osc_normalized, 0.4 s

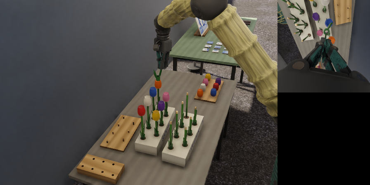R 493 -747 380, 1 0 -100, 62 -78 1, 3. Base. Camera 619 574 1043, 1 -85 -53, -100 3 -5

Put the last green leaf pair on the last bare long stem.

[-0.489, 0.063, -0.006, 0.002, 0.006, 0.357, 1.00, 0.000, 0.000, 0.000]
